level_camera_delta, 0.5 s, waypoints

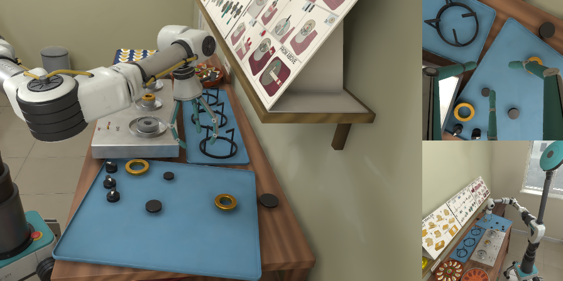R 4 526 857, 23 97 6, 0 6 -100, 75, tips 0 -44 200, 38 22 199, -38 22 200. Base. Camera 665, 4 53 85, 100 -8 0

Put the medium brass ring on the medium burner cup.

R579562367502501488499t500500500i500500500m500500500 B500500500
